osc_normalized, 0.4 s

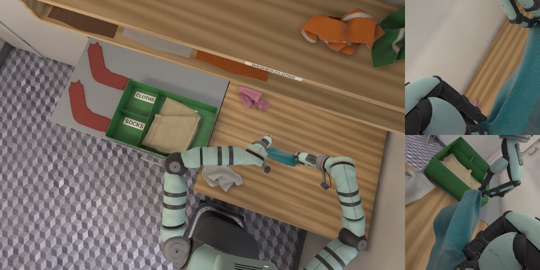R 581 -133 1043, 0 1 -100, 22 97 1, 2, tips 11 28 105, 18 41 105, 4 44 106. L 588 34 1043, 0 0 -100, -94 34 0, 0, tips 11 -30 105, 18 -42 106, 2 -43 106. Base. Camera 336 216 2073, 19 8 -98, 36 -93 0

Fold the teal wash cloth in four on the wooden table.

[-0.022, -0.329, 0.044, -0.010, 0.006, -0.062, 1.00, 0.000, 0.000, 0.000, 0.000, 0.000, 0.000, 0.000, 0.000, 0.000, -0.017, -0.325, 0.043, 0.013, 0.002, -0.035, 1.00, 0.000, 0.000, 0.000, 0.000, 0.000, 0.000, 0.000, 0.000, 0.000, 0.000, 0.000, 0.000]
